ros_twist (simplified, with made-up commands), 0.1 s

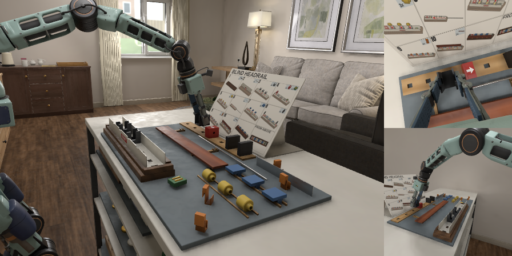R 725 -286 82, 34 -7 -94, -18 -98 0, 39. Base. Camera -3 -1137 371, 60 75 -28, 79 -62 2

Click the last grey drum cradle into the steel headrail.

twist: {linear: {x: -0.223, y: -0.084, z: 0.048}, angular: {x: 0.00, y: 0.00, z: 0.00}}
gripper: {position: 0.029}
cmd_vel: {linear: {x: 0.000, y: 0.000}, angular: {z: 0.00}}
